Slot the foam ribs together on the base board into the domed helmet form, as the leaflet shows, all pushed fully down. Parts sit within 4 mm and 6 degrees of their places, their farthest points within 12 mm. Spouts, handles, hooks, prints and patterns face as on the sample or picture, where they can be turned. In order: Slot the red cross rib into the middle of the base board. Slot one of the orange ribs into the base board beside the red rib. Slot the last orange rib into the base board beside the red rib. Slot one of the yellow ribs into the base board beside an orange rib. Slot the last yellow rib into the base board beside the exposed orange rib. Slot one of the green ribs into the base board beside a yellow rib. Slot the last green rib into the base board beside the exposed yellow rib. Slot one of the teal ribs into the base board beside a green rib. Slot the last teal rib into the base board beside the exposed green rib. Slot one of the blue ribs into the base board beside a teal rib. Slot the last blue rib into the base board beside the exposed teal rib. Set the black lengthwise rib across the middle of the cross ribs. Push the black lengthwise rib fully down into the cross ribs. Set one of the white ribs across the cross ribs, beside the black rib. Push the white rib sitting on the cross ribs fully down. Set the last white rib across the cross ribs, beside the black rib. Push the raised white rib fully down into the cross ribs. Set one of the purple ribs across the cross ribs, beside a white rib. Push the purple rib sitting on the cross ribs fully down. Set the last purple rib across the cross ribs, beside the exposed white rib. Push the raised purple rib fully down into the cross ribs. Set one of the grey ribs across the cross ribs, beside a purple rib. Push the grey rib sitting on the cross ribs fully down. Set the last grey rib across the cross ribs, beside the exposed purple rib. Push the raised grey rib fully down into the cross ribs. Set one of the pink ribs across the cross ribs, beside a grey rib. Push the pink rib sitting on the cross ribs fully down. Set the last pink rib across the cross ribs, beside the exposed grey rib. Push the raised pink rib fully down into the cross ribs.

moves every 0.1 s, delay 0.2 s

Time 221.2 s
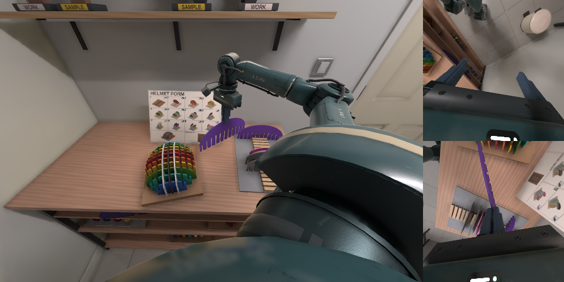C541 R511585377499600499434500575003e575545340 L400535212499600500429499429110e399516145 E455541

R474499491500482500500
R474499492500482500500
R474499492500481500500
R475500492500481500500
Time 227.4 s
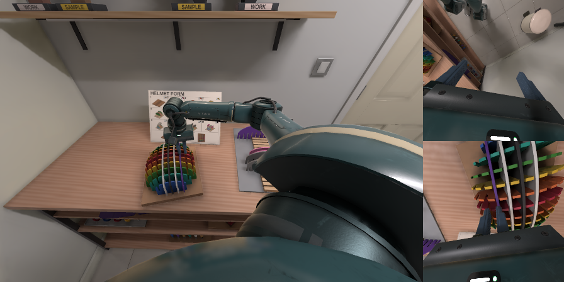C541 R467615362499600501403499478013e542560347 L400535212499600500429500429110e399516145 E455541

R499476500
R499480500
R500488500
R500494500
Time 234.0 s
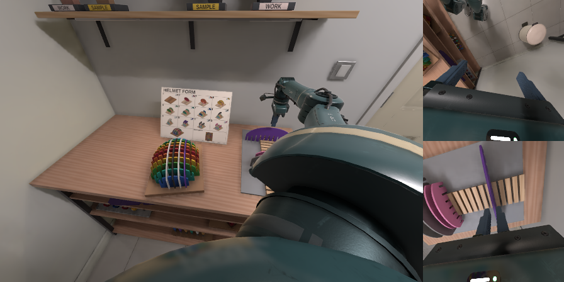C541 R582616415499600502516498599013e575551339 L400535212499600500429499429110e399516145 E455541

R500513500
R500510500
R500507500
R500504501
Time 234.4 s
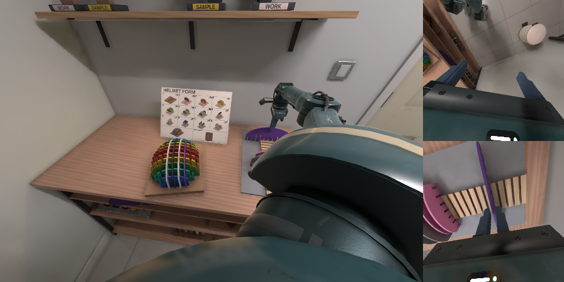C541 R582621415499600503516497599013e574553339 L400535212499600500429499429110e399516145 E455541

hold
hold
R500500500
R500500500500500500487
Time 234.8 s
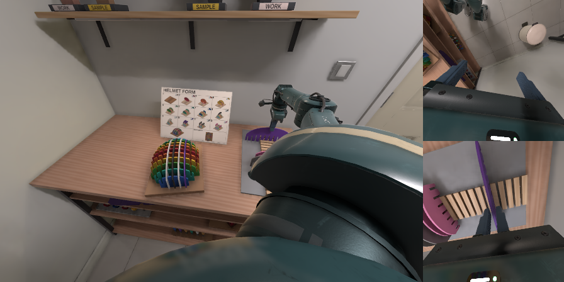C541 R582622415499600504516497599013e573554340 L400535212499600500429499429110e399516145 E455541

hold
hold
hold
hold
hold
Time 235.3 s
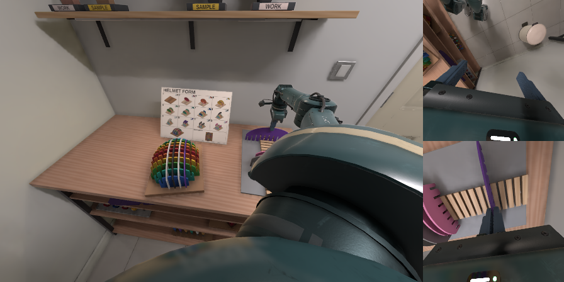C541 R582622415499600503516497599003e573554340 L400535212499600500429499429110e399516145 E455541

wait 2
R500493500
R499484501
R497474501
R492467501
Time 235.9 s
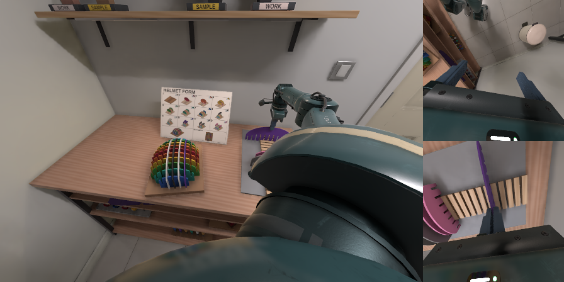C541 R581619415499600503516497599003e575553339 L400535212499600500429499429110e399516145 E455541

R483459502500500501500
R476455503
R472454503
R469456501
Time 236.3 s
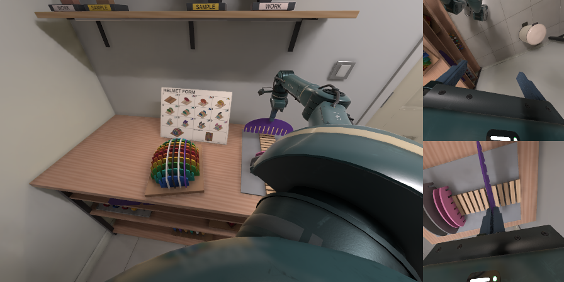C541 R574599416499600504516496599003e577547338 L400535212499600500429499429110e399516145 E455541

R464466496499496500500
R460478491499492500500e502493500
R458488487499487500500
R459495485500484500500
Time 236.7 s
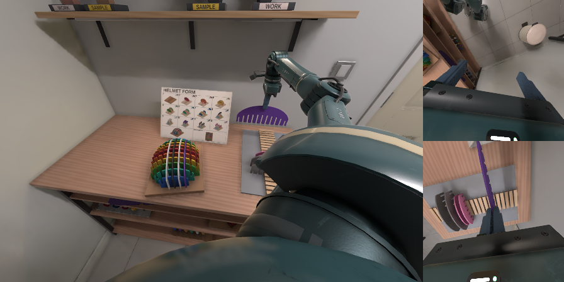C541 R560587414499600503510497599003e576544339 L400535212499600500429499429110e399516145 E455541

R459499483500481500500
R460500483499481500500
R458500483499481500500
R458499483499481500500
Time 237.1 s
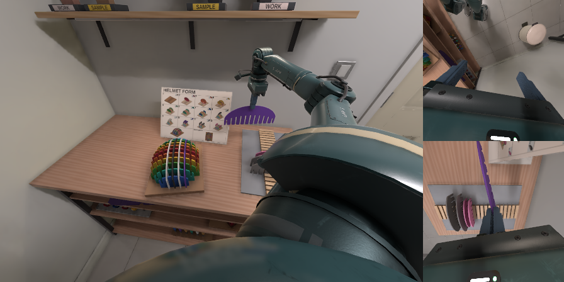C541 R543585407499600503484497599003e577544339 L400535212499600500429499429110e399516145 E455541

R458499483499481500500
R459499484499481500500
R459499483499481500500
R458499483500481500500
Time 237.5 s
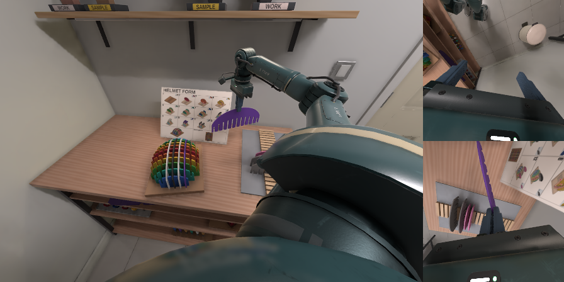C541 R526585400499600502457498590003e573545341 L400535212499600500429499429110e399516145 E455541

R459499483500481500500
R459499483499481500500
R459499483499481500500
R459499483500482500500
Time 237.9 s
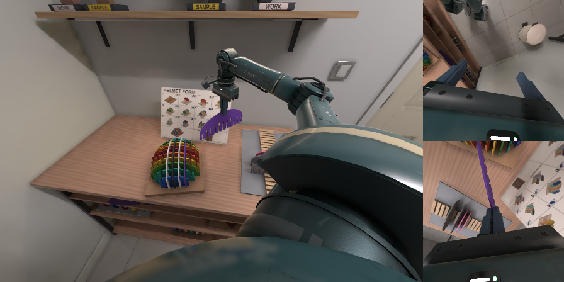C541 R506584391499600501431498572003e566546344 L400535212499600500429499429110e399516145 E455541

R459499483500482500500
R459499483499482500500
R459499483499481500500
R460499483500481500500
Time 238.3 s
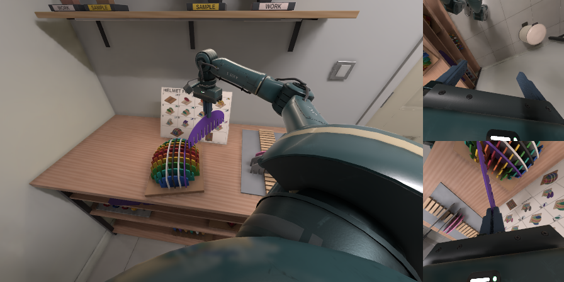C541 R488583383499600501414499551003e555547347 L400535212499600500429499429110e399516145 E455541

R459499483500481500500
R459499483500482500500
R459499483500482500500
R460499483500481499500
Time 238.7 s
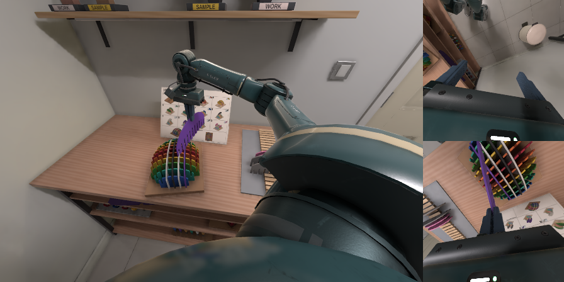C541 R473583377499600501404499528003e541548349 L400535212499600500429499429110e399516145 E455541

R459499483500481499500
R459499483500482500500
R461501483500484500500
R466503485500487500500
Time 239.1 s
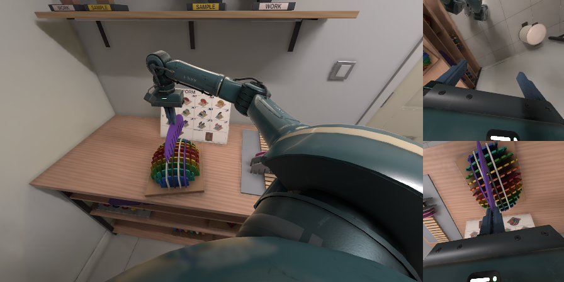C541 R456583369500600500400500501003e526547348 L400535212499600500429499429110e399516145 E455541

R477507490
R487510495500498501500
R495509498
R499505500500500500500
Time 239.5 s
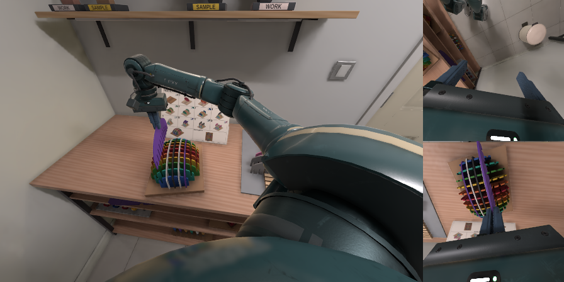C541 R445585365500600500401500489003e517548346 L400535212499600500429499429110e399516145 E455541

hold
R500501500
hold
hold
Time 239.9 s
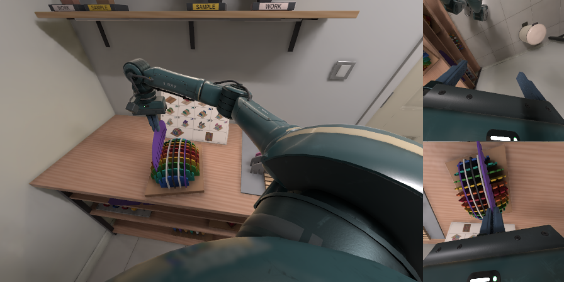C541 R445587365500600501401500489003e517548346 L400535212499600500429499429110e399516145 E455541

R501505500
R502509500
R502511501
R502511501500500501500
R501511500
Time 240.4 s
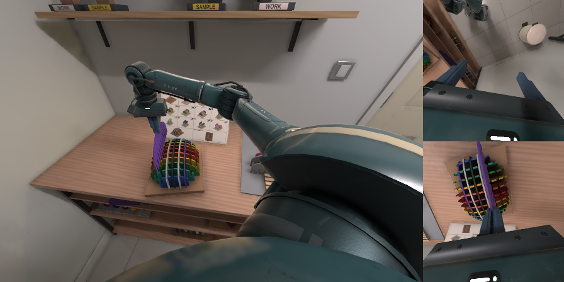C541 R445590365500600500401500489003e518550346 L400535212499600500429499429110e399516145 E455541

R500512500
R500517500
R500523500
R500528501
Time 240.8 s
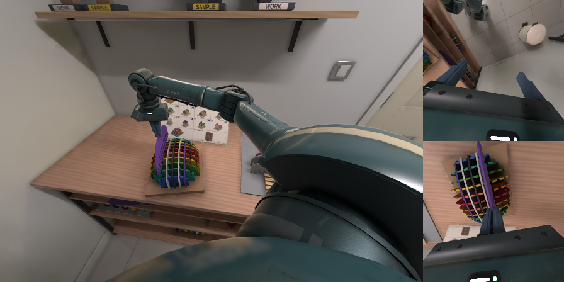C541 R446595365499600500401499489003e519552346 L400535212499600500429500429110e399516145 E455541

R500528501
R500526500
R500524500
R501522500
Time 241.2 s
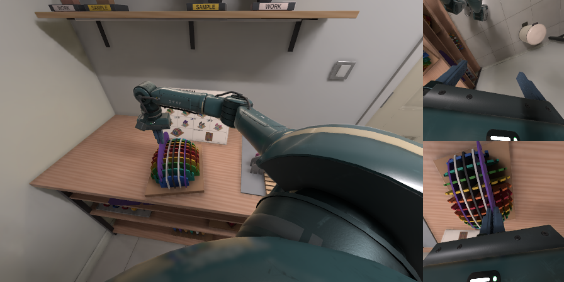C541 R445605365499600500401499489003e519557346 L400535212499600500429500429110e399516145 E455541

R501519500
R501512500
R501506500500500499500
hold
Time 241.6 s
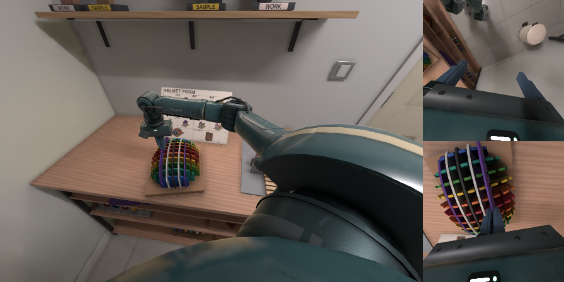C541 R445612365498600500401498489003e519559345 L400535212499600500429500429110e399516145 E455541

hold
R501501500500500499510
hold
hold
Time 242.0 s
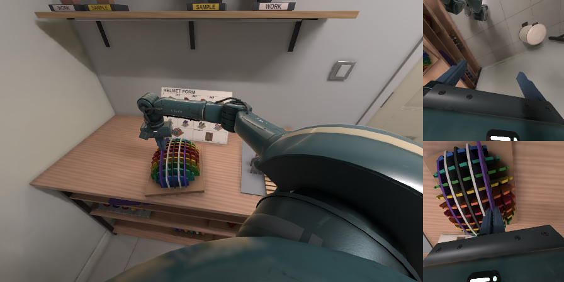C541 R445613365499600501401499489004e519559345 L400535212499600500429500429110e399516145 E455541

hold
R499497500
R499488500
R499479500
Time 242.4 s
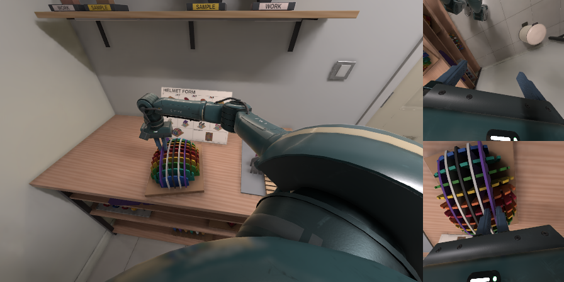C541 R445612365500600501401500489013e519559345 L400535212499600500429499429110e399516145 E455541

R494482499
R490491498
R492502498
R497508500
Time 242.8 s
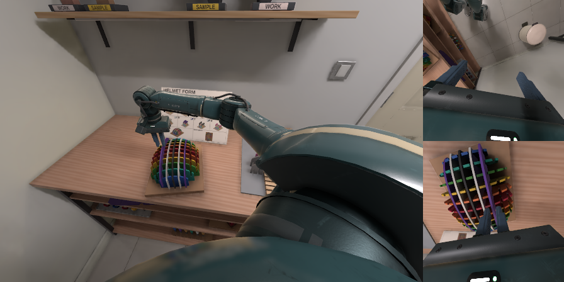C541 R443606364500600501401500489013e517556345 L400535212499600500429499429110e399516145 E455541

R500512501
R500513500
R500514500
R500516500
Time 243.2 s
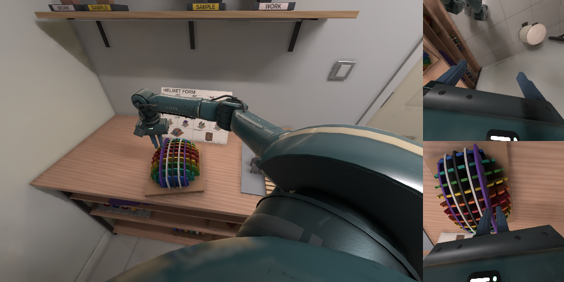C541 R442611364500600501401500489013e516558345 L400535212499600500429499429110e399516145 E455541

R500516500
R500514500
hold
R500509500
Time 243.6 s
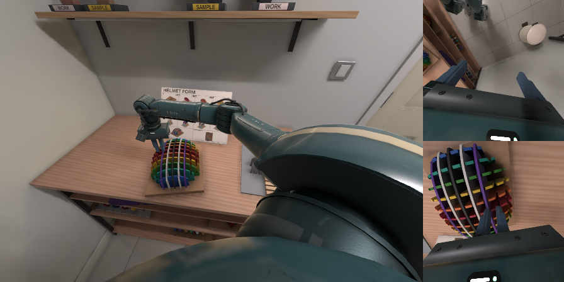C541 R442614365500600501401500489013e515560344 L400535212499600500429500429110e399516146 E455541

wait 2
R500511499
R500514499
R501514499
hold
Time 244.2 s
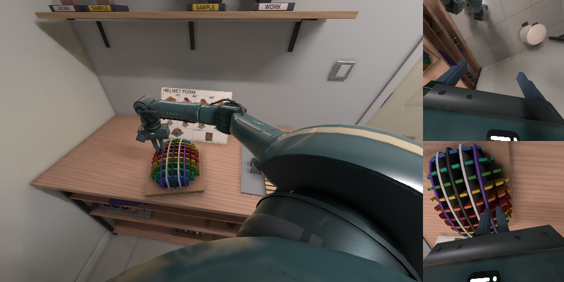C541 R442615365500600501401500489014e515560344 L400535212499600500429500429110e399516146 E455541

hold
R500506500
R500498500
R500485500
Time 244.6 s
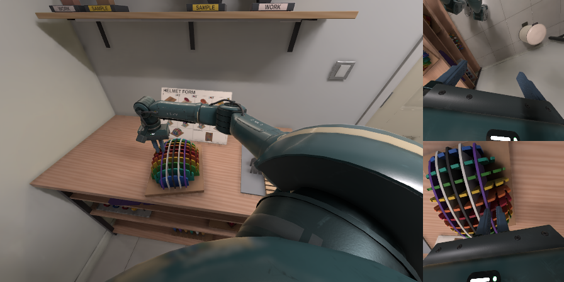C541 R442615365500600501401500489013e515560344 L400535212499600500429500429110e399516146 E455541

R500471500
R501465499
R504468500
R511479502
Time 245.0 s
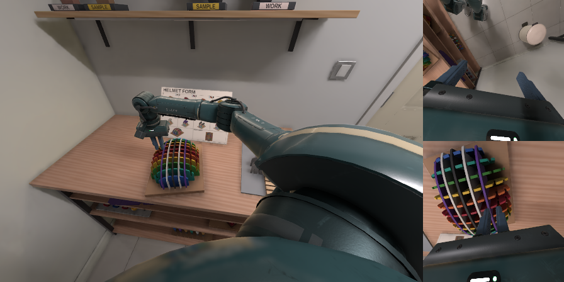C541 R443606364500600501401500489013e516556345 L400535212499600500429500429110e399516145 E455541

R518490502
R516497502
R510500501
hold
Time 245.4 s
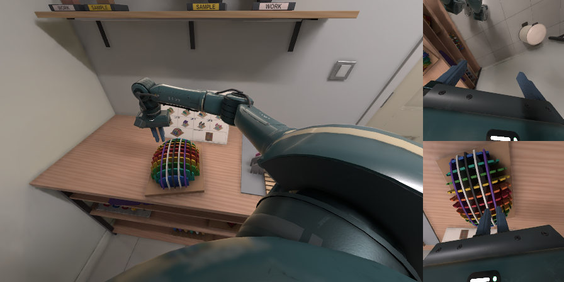C541 R448600365500600501401500489013e522554347 L400535212499600500429499429110e399516145 E455541

R501501500
hold
hold
R497505500
R493510499
